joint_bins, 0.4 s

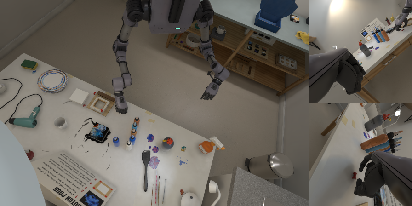R joints -12 16 107 13 -50 -33, 442 -371 771, 23 -36 -90, 86 51 1, 12, tips 15 27 108, 22 64 110, 5 44 74, -11 40 66, -27 38 59. L joints -4 25 121 58 -62 -32, 471 230 904, 27 -27 -92, -65 65 -38, 0, tips 21 -44 80, 20 -47 124, 5 -44 74, -11 -40 66, -27 -38 60. Torso joints 462. Base. Camera 959 -369 1914, -43 21 -88, 18 97 14

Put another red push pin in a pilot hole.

139 83 105 3 120 215 28 128 130 128 128 129 128 128 128 128 128 128 129 128 127 128 128 128 128 128 128 128 0 128 128 128 128 128 128 128 128 128 128 128 128 128 128 128 128 128 128 128
